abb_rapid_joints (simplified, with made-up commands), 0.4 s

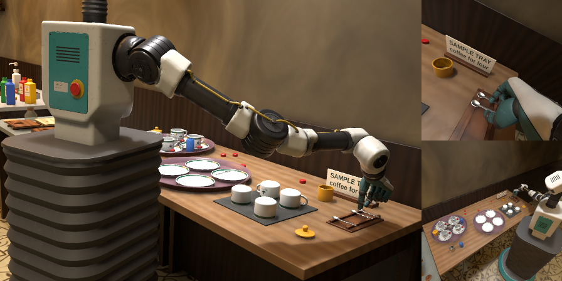R joints 26 54 50 71 -55 -15, 460 -653 853, 9 24 -97, 94 -34 0, 8, tips 15 31 124, 15 63 125, 7 44 74, -10 40 66, -22 39 59. Torso joints 369. Base. Camera -923 -901 1320, 85 48 -22, 51 -86 5
MoveAbsJ [25.9,54.0,49.5,70.6,-55.2,-14.7], v10, fine, tool0;
g_MoveTo 7.7;
Set_thumb [14.5,30.6,124.1];
Set_index [15.2,62.9,125.1];
Set_middle [6.6,43.8,73.8];
Set_ring [-9.9,40.1,65.7];
Set_little [-21.7,38.9,59.4];
Set_torso [368.5];
Set_base [0.0,0.0,0.0];

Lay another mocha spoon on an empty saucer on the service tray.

MoveAbsJ [30.2,50.8,42.4,69.0,-53.8,-20.0], v80, fine, tool0;
g_MoveTo 1.4;
Set_thumb [14.5,35.6,124.1];
Set_index [15.2,58.9,125.1];
Set_middle [6.5,43.1,73.5];
Set_ring [-10.0,40.0,65.7];
Set_little [-21.5,38.9,59.4];
